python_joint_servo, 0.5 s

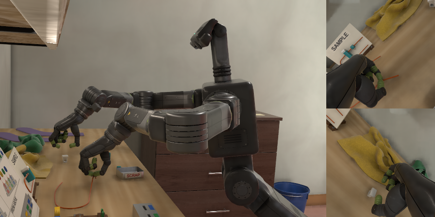R joints 92 11 -79 77 -121 64 -143, 620 66 50, 3 2 -100, 86 52 4, 19, tips 17 23 106, 17 70 108, 7 44 74, -10 40 66, -21 39 60. L joints 94 76 -90 133 50 -74 72, 445 295 26, 0 1 -100, -99 -15 0, 0, tips 17 -39 107, 19 -52 108, 7 -45 64, -10 -42 57, -22 -41 52. Torso joints 177. Camera 136 1399 390, 9 -99 -12, -99 -10 5
right.servo_j([1.613, 0.200, -1.387, 1.339, -2.120, 1.122, -2.500])
right.gripper.move(0.019)
right.move_thumb(0.017, 0.023, 0.106)
right.move_index(0.017, 0.070, 0.108)
right.move_middle(0.007, 0.044, 0.074)
right.move_ring(-0.010, 0.040, 0.066)
right.move_little(-0.021, 0.039, 0.060)
left.servo_j([1.647, 1.322, -1.563, 2.326, 0.880, -1.294, 1.256])
left.gripper.move(0.000)
left.move_thumb(0.017, -0.039, 0.107)
left.move_index(0.019, -0.052, 0.108)
left.move_middle(0.007, -0.045, 0.064)
left.move_ring(-0.010, -0.042, 0.057)
left.move_little(-0.022, -0.041, 0.052)
torso.move(0.177)

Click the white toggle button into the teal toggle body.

right.servo_j([1.580, 0.209, -1.402, 1.346, -2.154, 1.084, -2.484])
right.move_thumb(0.017, 0.024, 0.106)
right.move_index(0.016, 0.071, 0.108)
right.move_middle(0.007, 0.044, 0.073)
left.servo_j([1.647, 1.322, -1.563, 2.325, 0.881, -1.293, 1.256])
left.move_thumb(0.018, -0.045, 0.104)
left.move_index(0.020, -0.048, 0.105)
left.move_ring(-0.011, -0.042, 0.058)
left.move_little(-0.021, -0.040, 0.053)
